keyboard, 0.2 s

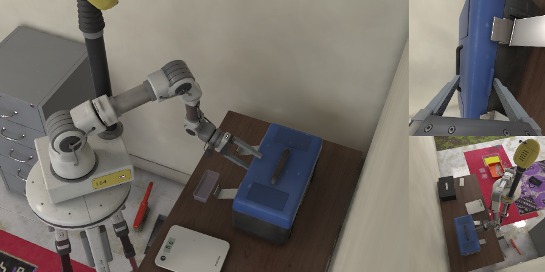R 188 1531 1265, 85 38 -37, -34 93 15, 80. Camera 1693, 1 74 67, 100 -1 0

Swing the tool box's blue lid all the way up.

> d1 r10
